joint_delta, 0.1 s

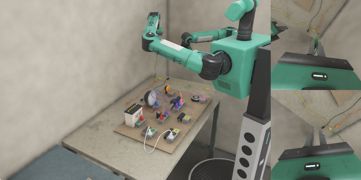R joints 87 33 -86 105 -109 92 -93, 615 -125 1067, 27 -8 -96, 29 96 0, 22. L joints 101 15 -84 62 96 -91 -3, 742 43 1227, 13 -16 -98, 78 63 0, 11. Torso joints 711. Base. Camera -612 1212 1740, 73 -51 -46, -60 -80 -6

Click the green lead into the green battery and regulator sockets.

R505482493483476475440500 L524498508496494487590489 B500500500
